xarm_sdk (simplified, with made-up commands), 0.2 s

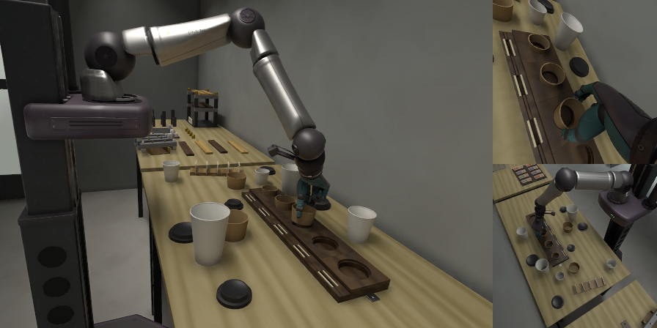R 556 -201 71, -7 -5 -100, 79 60 -8, 62, tips 15 7 124, 23 84 125, 6 84 125, -10 41 59, -21 40 54. Base. Camera 68 -852 448, 39 87 -30, 92 -39 7
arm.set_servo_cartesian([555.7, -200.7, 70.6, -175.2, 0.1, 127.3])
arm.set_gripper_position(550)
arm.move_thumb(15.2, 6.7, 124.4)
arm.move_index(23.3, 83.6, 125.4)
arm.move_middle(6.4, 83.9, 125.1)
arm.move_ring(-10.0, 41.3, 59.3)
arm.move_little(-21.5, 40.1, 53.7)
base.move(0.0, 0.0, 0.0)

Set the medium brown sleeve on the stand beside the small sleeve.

arm.set_servo_cartesian([556.1, -200.4, 65.3, -175.5, 0.9, 127.3])
arm.set_gripper_position(420)
arm.move_thumb(15.2, 11.2, 124.4)
arm.move_index(23.1, 80.8, 125.4)
arm.move_middle(6.2, 81.5, 125.1)
arm.move_ring(-10.1, 41.5, 59.0)
arm.move_little(-21.1, 40.1, 53.6)
base.move(-0.1, -0.1, 0.0)
